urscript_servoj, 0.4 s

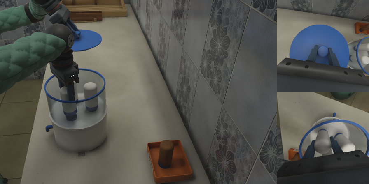R joints -50 130 63 116 -66 83 -145, 665 -225 227, 1 0 -100, -41 91 0, 47. L joints 88 40 -60 120 -110 100 60, 723 97 309, 57 -12 -81, -22 -98 -1, 33. Torso joints 481. Base. Camera 701 -983 769, 22 78 -58, 97 -25 3
servoj([-0.8698, 2.2722, 1.0952, 2.0291, -1.1550, 1.4537, -2.5380]) # right
rq_move(147) # right
servoj([1.5445, 0.6924, -1.0404, 2.0988, -1.9241, 1.7513, 1.0411]) # left
rq_move(179) # left
set_torso([0.481])
set_base([0.000, 0.000, 0.0000])

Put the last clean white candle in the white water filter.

servoj([-0.8771, 2.2730, 1.0871, 2.0310, -1.1645, 1.4422, -2.5377]) # right
rq_move(170) # right
rq_move(254) # left
set_base([0.000, 0.000, 0.0004])
